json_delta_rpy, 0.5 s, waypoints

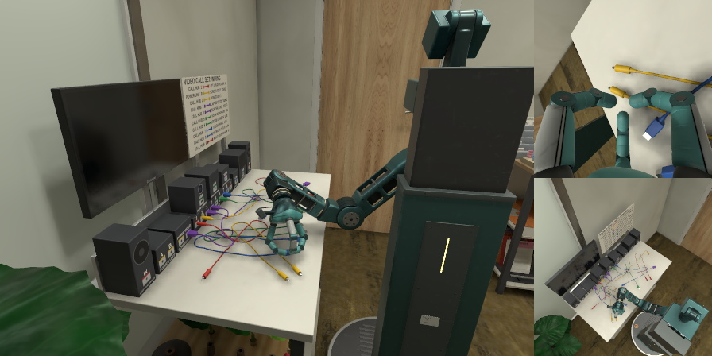R -191 388 38, -53 -24 -81, 74 34 -58, 21, tips 0 -19 137, 16 9 136, -16 9 136. Base. Camera -897 280 535, 91 22 -35, 23 -97 -1

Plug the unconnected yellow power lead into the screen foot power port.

{"arm": {"position": {"x": -15.3, "y": -10.4, "z": -28.4}, "rotation": {"roll": -0.1, "pitch": 0.1, "yaw": 5.7}, "thumb": {"thumb_x": 0.0, "thumb_y": 1.5, "thumb_z": 0.0}, "index": {"index_x": -1.2, "index_y": -0.3, "index_z": 0.0}, "middle": {"middle_x": 1.0, "middle_y": -0.6, "middle_z": 0.0}}}
